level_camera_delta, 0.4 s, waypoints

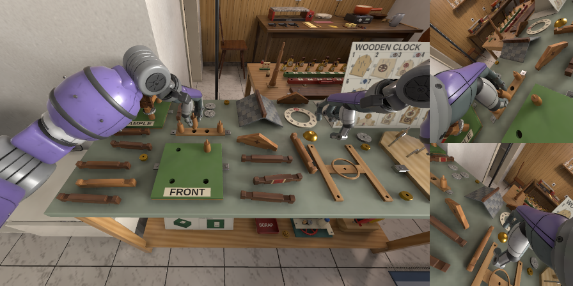R 312 308 335, 0 100 0, -10 0 99, 36, tips 15 12 112, 16 82 113, 6 44 75, -10 40 66. L -68 331 399, 0 100 1, -48 1 -88, 15, tips 15 -30 124, 24 -61 126, 6 -61 125, -10 -43 56. Base. Head 0 48. Camera 440, 0 74 67, 100 0 0

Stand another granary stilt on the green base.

R644524551501522500501t500500500m500500500r500500500 L535498360502500501485t502484495i498510497m500506497r500500500 B500500500
